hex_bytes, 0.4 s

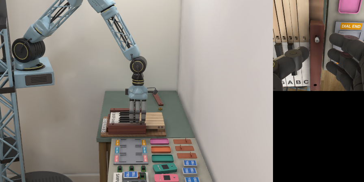R 7 726 1706, -2 100 -6, 1 -6 -100, 33, tips 0 -29 175, 30 27 178, 0 27 178, -30 27 178. Camera 833, 0 32 95, 100 0 0

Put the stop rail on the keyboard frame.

804804777800800800C79800800800800800800800800800800800800
